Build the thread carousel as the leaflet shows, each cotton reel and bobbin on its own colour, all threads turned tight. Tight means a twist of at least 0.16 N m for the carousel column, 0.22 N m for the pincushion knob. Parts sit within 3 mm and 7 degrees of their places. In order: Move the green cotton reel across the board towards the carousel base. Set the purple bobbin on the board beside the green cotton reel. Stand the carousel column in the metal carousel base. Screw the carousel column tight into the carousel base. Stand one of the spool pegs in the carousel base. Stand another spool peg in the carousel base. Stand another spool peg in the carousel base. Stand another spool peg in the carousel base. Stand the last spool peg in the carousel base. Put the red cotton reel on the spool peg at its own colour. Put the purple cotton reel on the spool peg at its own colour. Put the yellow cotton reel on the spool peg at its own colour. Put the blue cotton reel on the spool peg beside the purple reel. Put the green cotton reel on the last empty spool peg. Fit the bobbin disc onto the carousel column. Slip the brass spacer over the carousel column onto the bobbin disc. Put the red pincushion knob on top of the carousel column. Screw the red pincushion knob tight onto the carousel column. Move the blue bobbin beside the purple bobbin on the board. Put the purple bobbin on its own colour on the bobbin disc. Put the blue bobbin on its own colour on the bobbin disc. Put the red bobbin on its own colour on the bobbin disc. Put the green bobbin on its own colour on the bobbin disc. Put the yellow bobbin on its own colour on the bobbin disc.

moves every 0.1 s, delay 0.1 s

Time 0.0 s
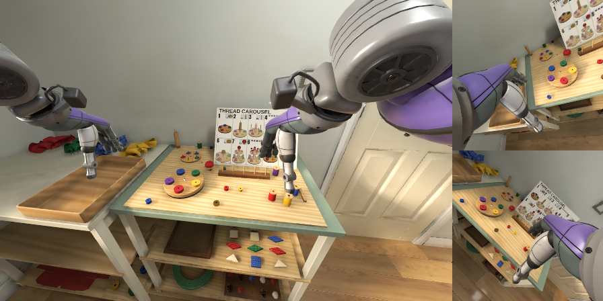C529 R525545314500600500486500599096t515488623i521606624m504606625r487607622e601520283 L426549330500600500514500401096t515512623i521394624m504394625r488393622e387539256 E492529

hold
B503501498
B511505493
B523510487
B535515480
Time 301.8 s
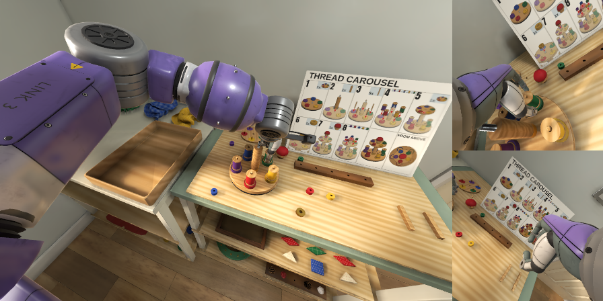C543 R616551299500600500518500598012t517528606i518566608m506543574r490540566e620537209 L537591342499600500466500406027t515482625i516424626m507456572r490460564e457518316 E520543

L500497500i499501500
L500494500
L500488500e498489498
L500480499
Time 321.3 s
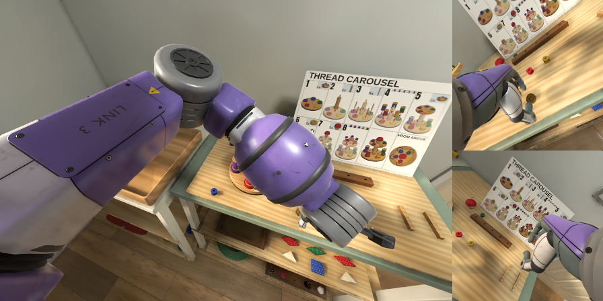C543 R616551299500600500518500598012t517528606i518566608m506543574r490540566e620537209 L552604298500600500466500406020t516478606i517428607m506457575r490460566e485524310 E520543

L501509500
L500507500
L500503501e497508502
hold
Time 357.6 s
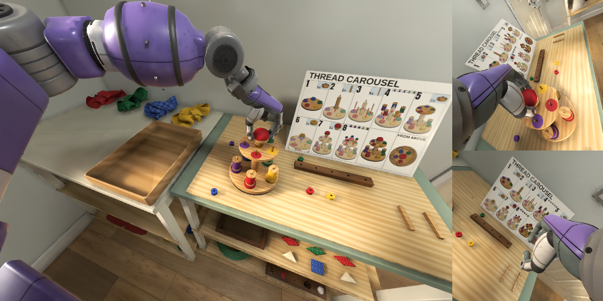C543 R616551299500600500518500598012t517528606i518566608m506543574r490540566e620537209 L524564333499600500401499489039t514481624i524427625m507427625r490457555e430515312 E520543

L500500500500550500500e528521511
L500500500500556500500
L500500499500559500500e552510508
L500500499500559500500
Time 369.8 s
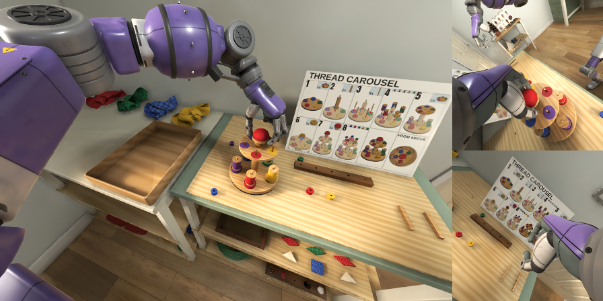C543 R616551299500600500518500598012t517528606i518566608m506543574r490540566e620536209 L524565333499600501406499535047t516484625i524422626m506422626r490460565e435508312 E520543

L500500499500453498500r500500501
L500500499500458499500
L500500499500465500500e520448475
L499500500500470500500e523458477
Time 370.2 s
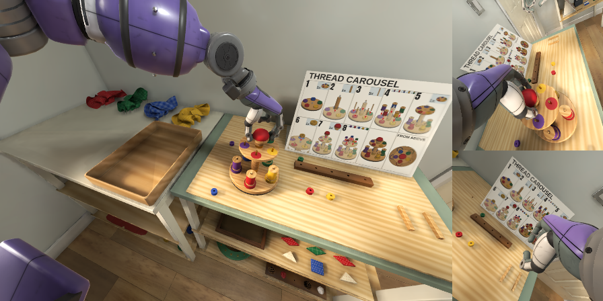C543 R616552299500600500518500598012t517528606i518566608m506543574r490540566e620536209 L524565333500600500405500469047t516484625i524422626m506422626r490460566e436488303 E520543

L499500500500472500500e515478487
L499500500500470500500e509492495
L500499501500465500500e509500502
L501500501500460500500e512508508
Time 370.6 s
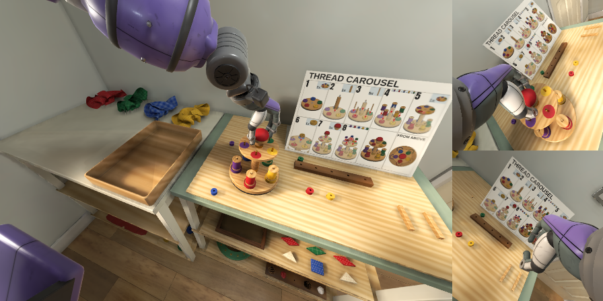C543 R616551299500600500518500598012t517528606i518566608m506543574r490540566e620536209 L524565333500600500427500432047t516484625i524422626m506422626r490460566e441483300 E520543

L501500501500455500500e517516514
L500501500500448500500e525526520
L500500500500443500500e533534523
L500500500500441500500e542532518
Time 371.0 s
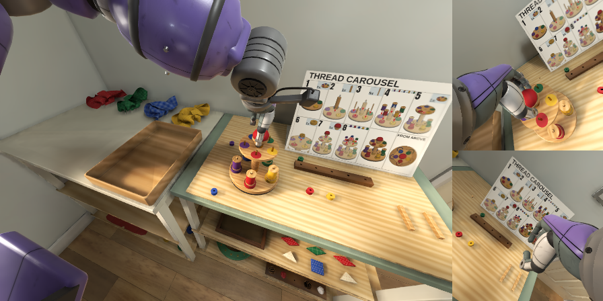C543 R616551299500600500518500598012t517528606i518566608m506543574r490540566e620536209 L524564333501600500486500401047t516484625i524422626m506422626r490460566e451492307 E520543

L500501499499440501500
L500501499499440501500
L500501499499440501500e548508494
L500501499499441501500
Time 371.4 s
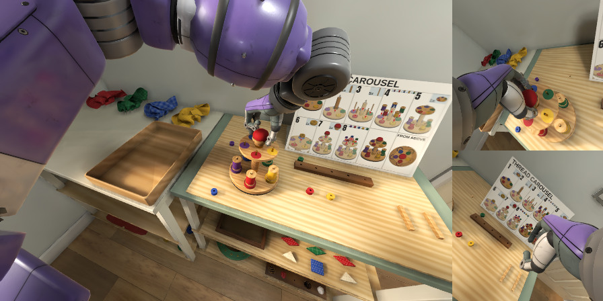C543 R616552299500600500518500598012t517528606i518566608m506543574r490540566e620536209 L524564334501600500567499426047t515485625i524422626m506422626r490460566e470499308 E520543

L500501499499441501500e539512492
L500501499499441501500e534512491
L500500499500447500500
L500501498500458501500e522503490
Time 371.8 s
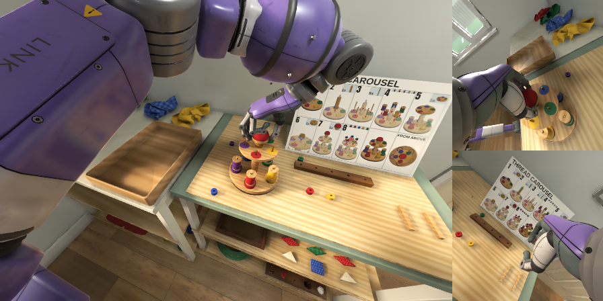C543 R616552299500600500518500598012t517528606i518566608m506543574r490540566e620536209 L524564333500600500600500501047t515485625i524422626m506422626r490460566e484504305 E520543

L499501499500468501500e525489482
L501498501501482499500e518487485
L501498501500492499500
hold
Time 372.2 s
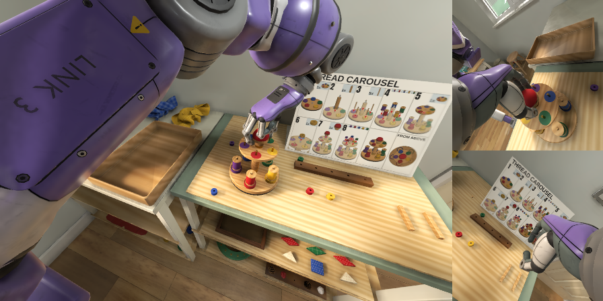C543 R616552299500600500518500598012t517528606i518566608m506543574r490540566e620536209 L524565333500600500591500541047t515485625i524422626m506422626r490460566e491502300 E520543

hold
hold
hold
hold
L500500499
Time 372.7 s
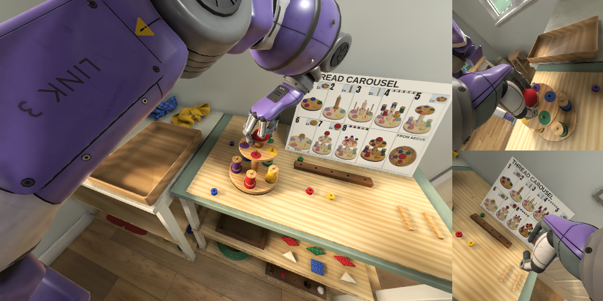C543 R616552299500600500518500598012t517528606i518566608m506543574r490540566e620536209 L524565333500600500591500541047t515485625i524422626m506422626r490460566e491502300 E520543

hold
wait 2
Lt500495500i500505500m500505500
hold
Lt500495500i500506500m500506500
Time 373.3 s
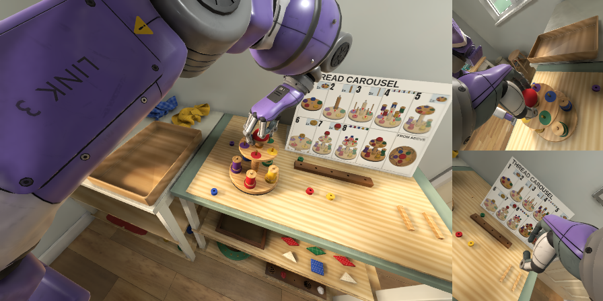C543 R616552299500600500518500598012t517528606i518566608m506543574r490540566e620536209 L524565333500600500591500541045t515484625i524424626m506423626r490460566e491502300 E520543

Lt500498500i500502500m500501500
Lt500491499i499504499m500504499r500500499
Lt501484497i499507498m500506497r500500497
L500501500500506500500t501481496i499509498m500508497
L500501500500521500500r500500497e492495502
L499500500500536500500t501482496i499510498m500509498r500500497e481494508
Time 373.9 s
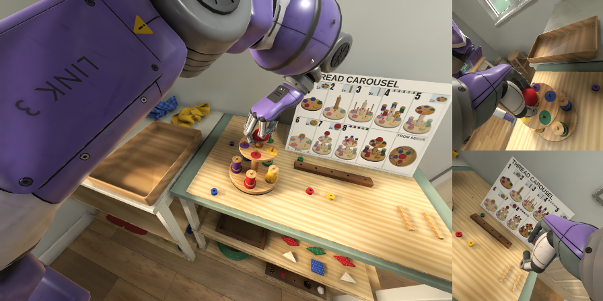C543 R616552299500600500518500598012t517528606i518566608m506543574r490540566e620536209 L524565333500600500594500534039t516481624i524426625m506427625r490460563e489500300 E520543

L500500500500547500500e474494511
L500500501501554500500r500500497
L501500500501556499500
L501500500500557500500r500499497e461490509
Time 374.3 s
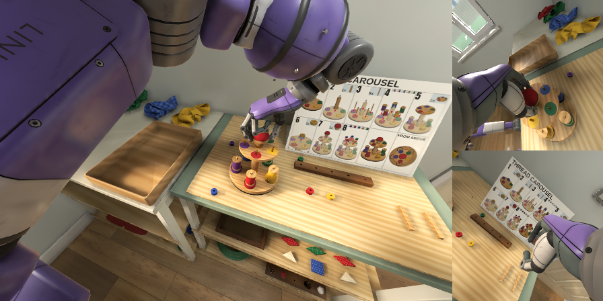C543 R616551299500600500518500598012t517528606i518566608m506543574r490540566e620536209 L524565333500600500594500465039t516481624i524427625m506427625r490459560e478495304 E520543

L501500500500556500500e456503515
L501500500500557500500
L501500500500556500500r500499498
L501500499500557500500
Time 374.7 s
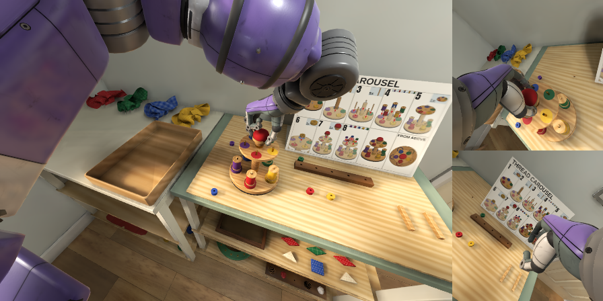C543 R616552299500600500518500598012t517528606i518566608m506543574r490540566e620536209 L524565333500600500538500408039t515481624i524426625m506427625r490458557e459496309 E520543

L501500499500557499500e443518508
L501501499499558499500
L501501499499557500500e451520501
L501501499500555500500
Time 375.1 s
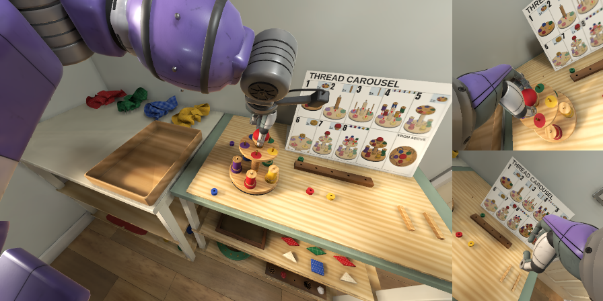C543 R616551299500600500518500598012t517528606i518566608m506543574r490540566e621536209 L524565333500600500457500410039t515481624i524427625m506427626r490458556e437503311 E520543

L501500499500550499500
L500500499499545499500
L501500499500544500500
L501500499500543500500e500529507
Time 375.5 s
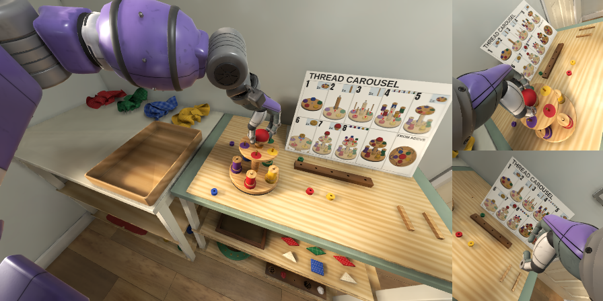C543 R616552299500600500518500598012t517528606i518566608m506543574r490540566e620536209 L524565333500600500409500459039t514481624i524427625m506427626r490458556e428512311 E520543

L501500499500544500500e507538511
L500500499500541500500
L500500499500533500500
L500500498500520500500
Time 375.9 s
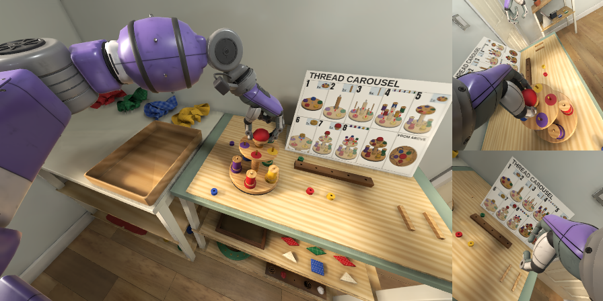C543 R616551299500600500518500598012t517528606i518566608m506543574r490540566e620536209 L524565333501600500401501517039t515481624i524427625m506427626r490458556e433523314 E520543

hold
hold
L500500499500503501500
L500500499500514501500t504472493i498513498m500513496r500499501
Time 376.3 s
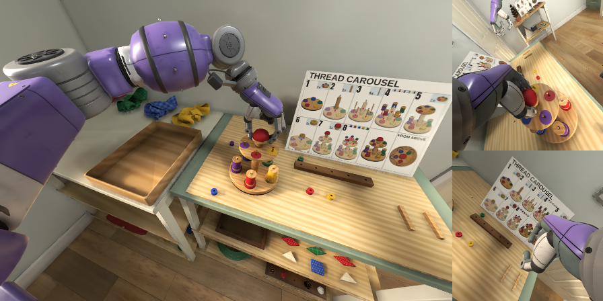C543 R616551299500600500518500598012t517528606i518566608m506543574r490540566e620536209 L524565333501600500404501528039t515481624i524428625m506427626r490458556e434524315 E520543

L500500499500528501500t505465489i498516496m500516494
L500500499500540501500i498517496r500499500e537505506
L500500499500547501500t504464488i498518495m500517493
L500500498500550501500
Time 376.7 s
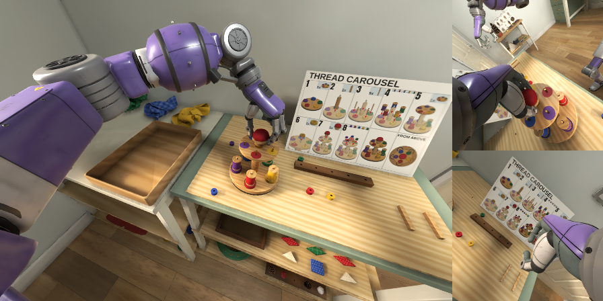C543 R616552299500600500518500598012t517528606i518566608m506543574r490540566e620536209 L524565333501600500426501567038t517481624i524428625m506428625r490457556e448527317 E520543

L499500498501551501500e555496498
L499500499501551501500t501465488m500516494
L499500499501550501500e553484490
L499500498500543502500e545472487
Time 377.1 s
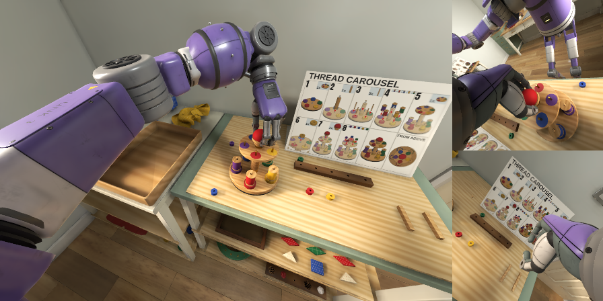C543 R616552299500600500518500598012t517528606i518566608m506543574r490540566e620536209 L524565333502600499489501599038t518481624i524428625m506429625r490456556e470524315 E520543

Re500501500 L499500499501534502500e535469485
L498500500501520502500t497464489
Le509491495
Lt494464488m500514495
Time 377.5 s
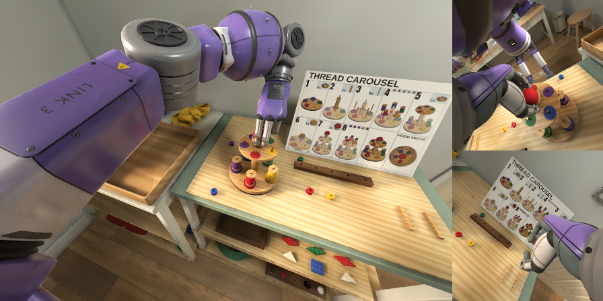C543 R616552299500600500518500598012t517528606i518566608m506543574r490540566e620536209 L524565333501600499528500596037t522481624i523428625m506430625r490456556e479516311 E520543

hold
Lt493464488
Lt496473493i499513497m501511496
Lt498491499i500505500m500504499
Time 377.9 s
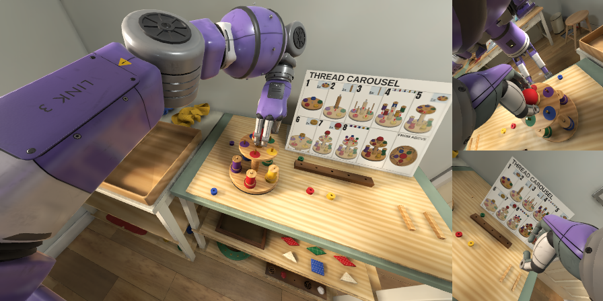C543 R616551299500600500518500598012t517528606i518566608m506543574r490540566e620536209 L524564333501600499528500596037t520481624i523428625m505430625r490456556e479515310 E520543

L498500500500499500500t501500500i500499500m500499500
L499500501500497500500t501501500i500499500
L499500501500495501500t501501500i500498500m500498500
L500500500500487501500t501501500i500498500m500498500
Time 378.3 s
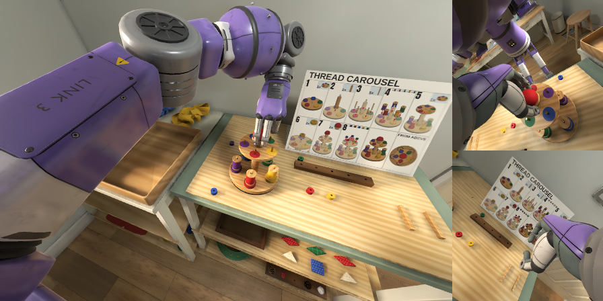C543 R616551299500600500518500598012t517528606i518566608m506543574r490540566e620536209 L524564333501600499525500597042t521484625i523426626m505428625r490456556e479515311 E520543

L500500500500477500500t499504500i500495500m500495500r500501501
L500500500500466500500t496502500i500497500m501496500r500502505
L500500500500457500500t495500500m501497500r500501505
L500499500500453500500r500501505e447501509
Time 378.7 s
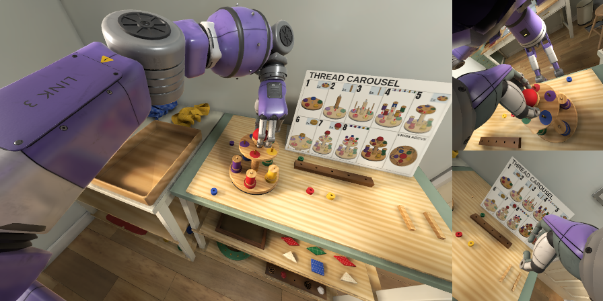C543 R616551299500600500518500598012t517528606i518566608m506543574r490540566e620536209 L524565333500600500487500599049t519486625i523422626m506423625r490458559e466514314 E520543

L500499500500451499500t498498500r500501505
L500499501500451499500
L500499501500454499500t499499500r500501503
L500499500499460499500e462487493
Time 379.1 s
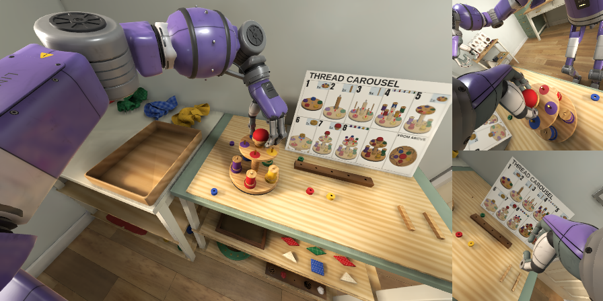C543 R616551299500600500518500598012t517528606i518566608m506543574r490540566e620536209 L524565333499600500427499568047t516485625i523422626m506422625r490459565e445513315 E520543

L500499499500469499500
L500500500500481499500
hold
hold
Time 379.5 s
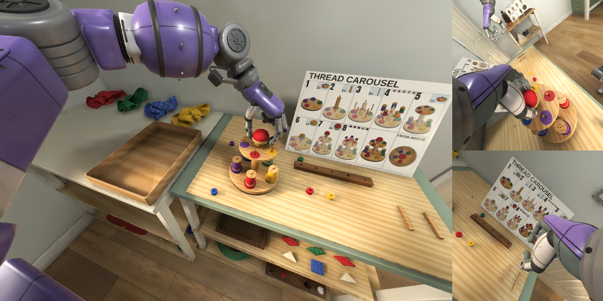C543 R616552299500600500518500598012t517528606i518566608m506543574r490540566e620536209 L524565333500600500407500537047t515485625i523422626m506422625r490460566e438510313 E520543

L500500500
Lt500497500i500503500m500503500
Lt500495500i500505500m500505500
Lt500499500i500505500m500505500
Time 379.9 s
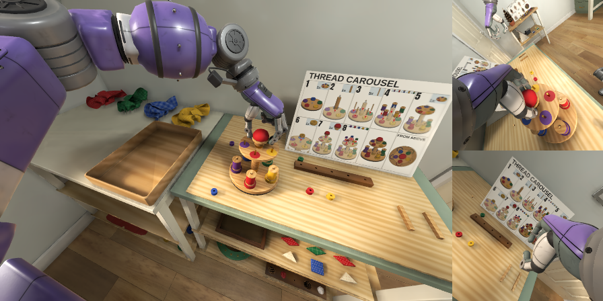C543 R616552299500600500518500598012t517528606i518566608m506543574r490540566e620536209 L524565333500600500407500536044t515484625i523425626m506425625r490460566e437510313 E520543

Li500506500m500505500
Lt500494499i500503499m500503499
Lt501479496i499508498m500508497r500500498
Lt503467491i499513496m500513495r500500497
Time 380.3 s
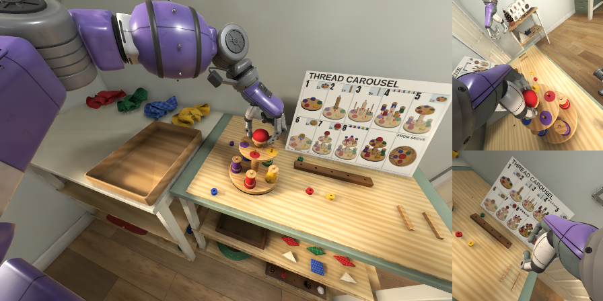C543 R616552299500600500518500598012t517528606i518566608m506543574r490540566e620536209 L524565333500600500407500536040t515483624i524428625m506428625r490460565e437510313 E520543

Lt503464489i498516496m499515495r500500497
L500500500500501500500i498517496m499517495r500500497
L500500500500507500500m499517494r500500497
L501500500500513500500t504465489r500500497
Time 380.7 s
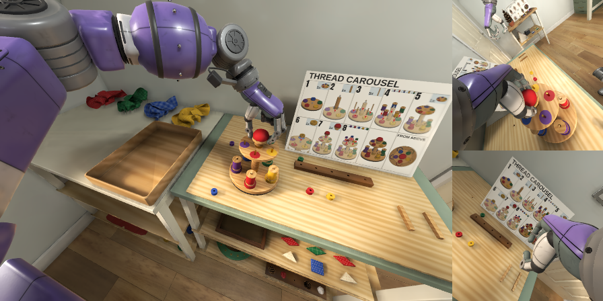C543 R616552299500600500518500598012t517528606i518566608m506543574r490540566e620536209 L524565333500600500408500540038t515481624i523428625m505428625r490460561e438510313 E520543

L501500500500510500500i498518495r500500497
L500500500500504500500
L500500499t499465489m501515495r500499498
hold
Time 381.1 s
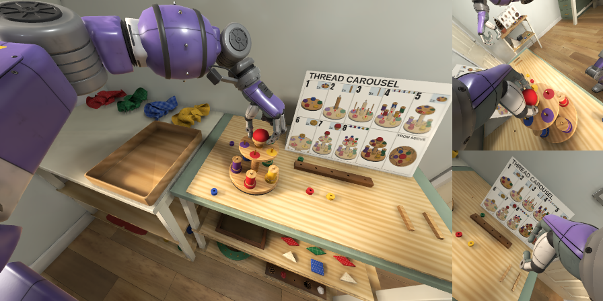C543 R616552299500600500518500598012t517528606i518566608m506543574r490540566e620536209 L524565333501600500412501548038t518481624i523428625m505429625r490459558e440512314 E520543

L500500499500502500500
L500500499500508500500t498465489r500499499
L500500499500513500500
L500500499500510500500
L500500499500505500500t497465489r500499499
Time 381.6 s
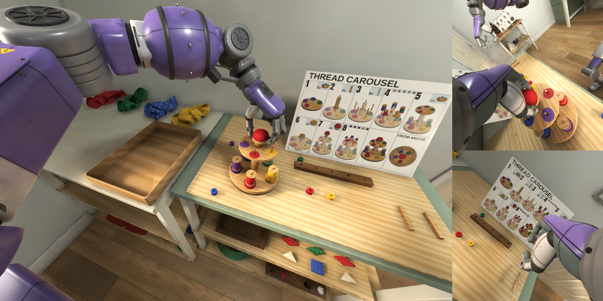C543 R616552299500600500518500598012t517528606i518566608m506543574r490540566e620536209 L524565333501600500418500557038t519481624i523428625m505429625r490458557e442514315 E520543

hold
hold
L500500500500507500500t495465489e506499500
L500500500500512500500
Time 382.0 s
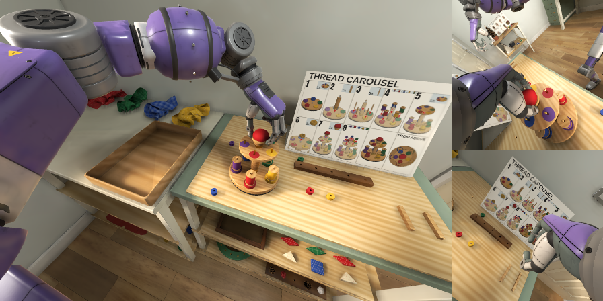C543 R616552299500600500518500598012t517528606i518566608m506543574r490540566e620536209 L524565333501600500419500559038t519481624i523428625m505429625r490457556e444513315 E520543

L500500499500509500500
hold
L500500499500502500500
Lt494465489i499517496
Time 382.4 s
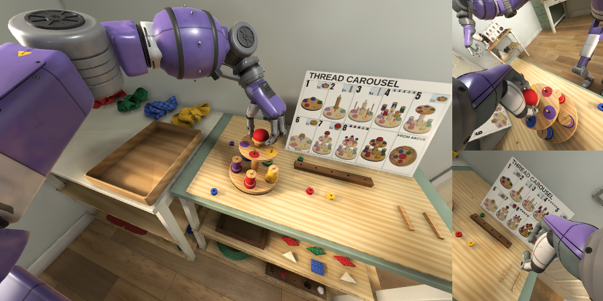C543 R616551299500600500518500598012t517528606i518566608m506543574r490540566e620536209 L524565333501600500425501566038t519481624i523428625m505429625r490457556e445514315 E520543

hold
L500500500500502500500t493465489
L500500500500506500500
L500500500500510500500
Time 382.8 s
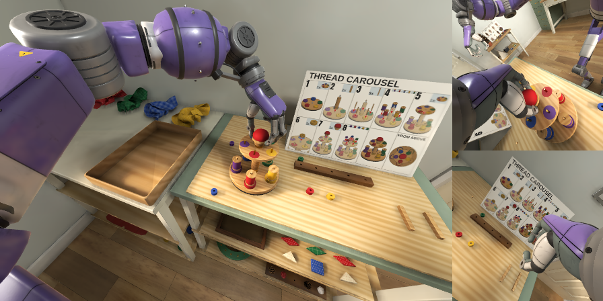C543 R616551299500600500518500598012t517528606i518566608m506543574r490540566e620536209 L524565333501600500426500568038t518481624i524428625m505429625r490457556e446514315 E520543

L500500499500508500500
Lt493465488
hold
hold
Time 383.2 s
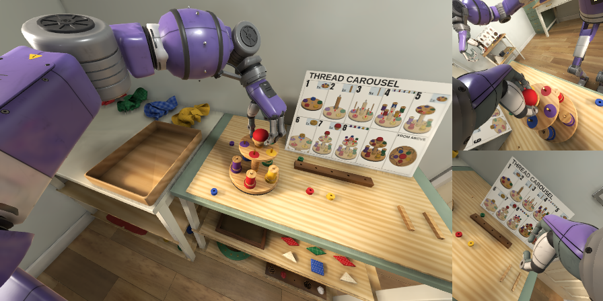C543 R616552299500600500518500598012t517528606i518566608m506543574r490540566e620536209 L524565333501600500431501573038t517481624i524428625m505429625r490457556e448515315 E520543

Lt496482496i499509498m501508497
Lt501500500i500500501m500501500
Lt501501500i500499500m500499500
L500500500t500501500i500498500m500498500
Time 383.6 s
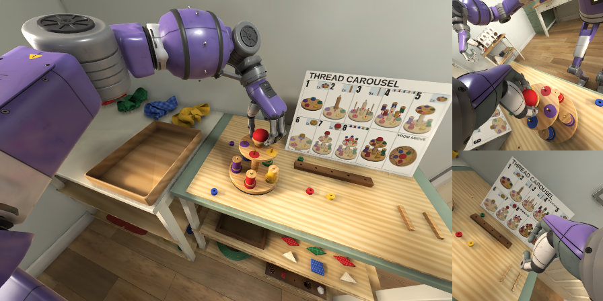C543 R616552299500600500518500598012t517528606i518566608m506543574r490540566e620536209 L524565333501600500432501573041t518484625i524427626m505428625r490457556e448515316 E520543

Lt499501500i500498500m500498500
Lt499501500i500497500m500498500
Lt499506500i500492500m500492500r500501504
Lt498506500m501492500r500503506
Lt498503500r500503507
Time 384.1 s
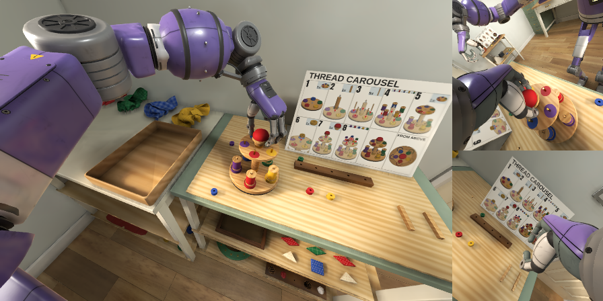C543 R616552299500600500518500598012t517528606i518566608m506543574r490540566e620536209 L524565333501600500432501573052t517488625i524420626m505421625r490458558e448515316 E520543

Lr500501505
L500499500500498500500r500500504
L500498500500494500500
L500495500500487500500
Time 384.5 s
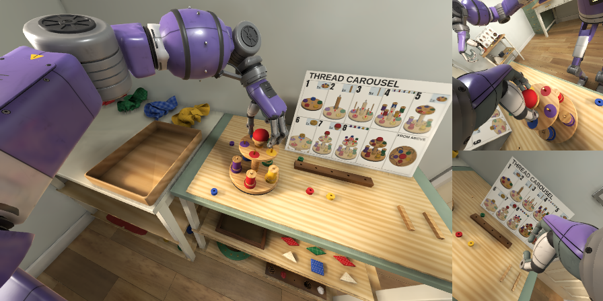C543 R616552299500600500518500598012t517528606i518566608m506543574r490540566e620536209 L524564333501600500431501572056t515489625i524418626m506418625r490460565e447514315 E520543

L500492500500479500500e481487495
L500488500500474500500e478483493
L499485500500472500500e479481492
L499484500500472500500e480482491
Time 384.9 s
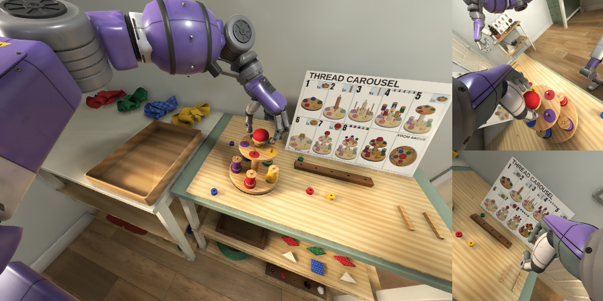C543 R616551299500600500518500598012t517528606i518566608m506543574r490540566e620536209 L525561333500600500414500551056t515489625i524418626m506418625r490460566e441510314 E520543

L500482500500472500500e481483490
L500482500500472499500e483484490
L500484500500473499500e486486491
L500486500499472500500e490488492
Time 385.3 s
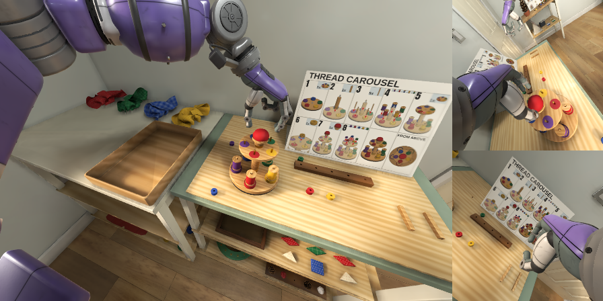C543 R616552299500600500518500598012t517528606i518566608m506543574r490540566e620536209 L524554333500600500401500513056t515489625i524418626m506418625r490460566e433503310 E520543

L500488500499472500500e492490493
L500491500500476500500e494494495
L500494500500483500500e496498498
L500498500500490500500e498501500
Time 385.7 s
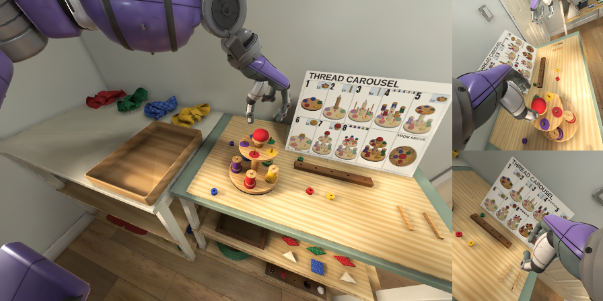C543 R616552299500600500518500598012t517528606i518566608m506543574r490540566e620536209 L524549333500600500403500475056t515489625i524418626m506418625r490460566e429499307 E520543

hold
L500500500500499500500
hold
hold
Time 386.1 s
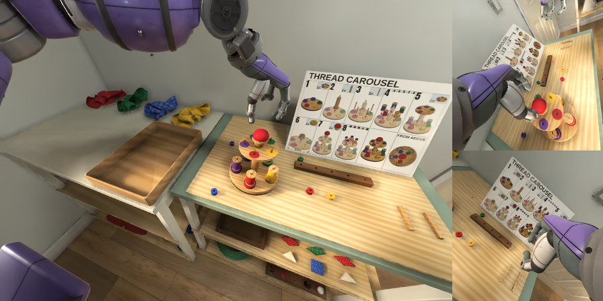C543 R616552299500600500518500598012t517528606i518566608m506543574r490540566e620536209 L524549333500600500406500466056t515489625i524418626m506418625r490460566e429499307 E520543

Li500499500m500501500
Lt500505501i498493501m499511495
Lt500513500i495485500m499530480
Lt500519499i494481498m500534462
Lt500517498i494485497m500523461
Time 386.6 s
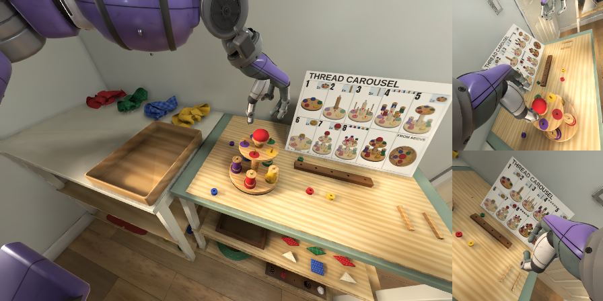C543 R616552299500600500518500598012t517528606i518566608m506543574r490540566e620536209 L524549333500600500406500466059t515498625i520406626m505442611r490460566e429499307 E520543

hold
Lt500504499m501503490
Lm501501494
Lm500500496
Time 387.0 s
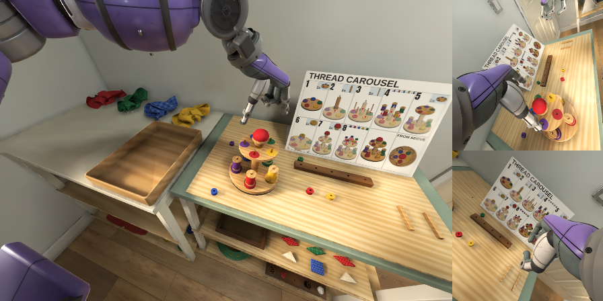C543 R616552299500600500518500598012t517528606i518566608m506543574r490540566e620536209 L524549333500600500406500466071t515512623i515394624m506457578r490460566e429499307 E520543

hold
hold
hold
L497500498t500496501i499510502
L493500496500501500500t500490502i499516502e492507500
